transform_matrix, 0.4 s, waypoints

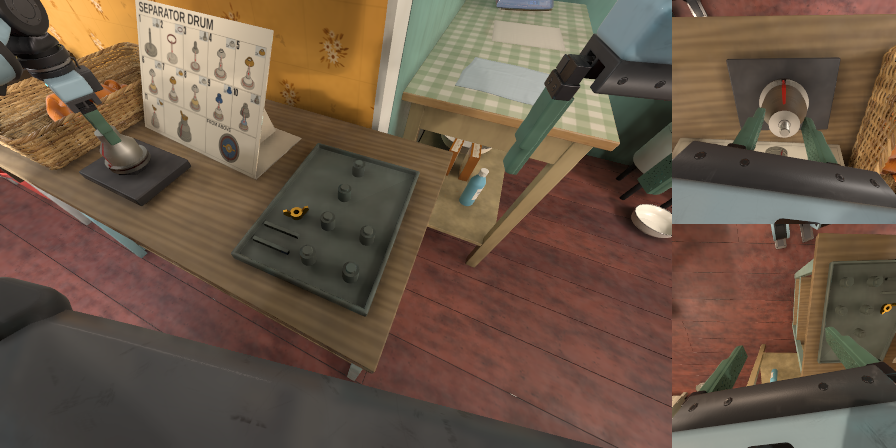R 431 -170 280, 0 0 -100, 0 100 0, 110. L 560 594 118, 0 1 -100, 47 88 1, 52. Base. Camera 205 16 439, 57 13 -81, 22 -98 0
right matrix: -1.000 0.000 0.000 0.431 0.000 1.000 0.000 -0.170 0.000 0.000 -1.000 0.280; gripper: 0.110
left matrix: -0.884 0.468 0.004 0.560 0.468 0.884 0.005 0.594 -0.001 0.007 -1.000 0.118; gripper: 0.052
base: 0.000 0.000 0.000

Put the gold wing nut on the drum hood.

right matrix: -1.000 -0.001 0.001 0.431 -0.001 1.000 0.001 -0.170 -0.001 0.001 -1.000 0.280
left matrix: -0.884 0.468 0.003 0.560 0.468 0.884 0.008 0.594 0.001 0.009 -1.000 0.134
